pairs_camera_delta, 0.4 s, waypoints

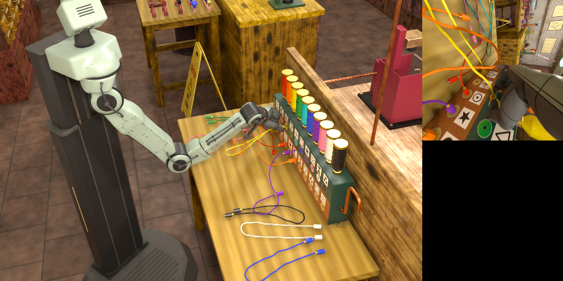R 309 -55 1994, 81 43 41, -17 -49 85, 2, tips 18 41 127, 25 69 132, 8 54 75, -14 52 67. Base. Camera 1331, -6 -79 -61

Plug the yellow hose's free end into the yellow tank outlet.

position x=+6 y=-1 z=+1 rotation rx=-0.5 ry=-1.6 rz=-0.9 grip=-2 thumb thumb_x=+2 thumb_y=+11 thumb_z=-4 index index_x=+2 index_y=-13 index_z=-9 middle middle_x=+0 middle_y=+0 middle_z=+0 ring ring_x=+0 ring_y=+0 ring_z=+0 | base forward=+0 left=+0 turn_left=+0.0
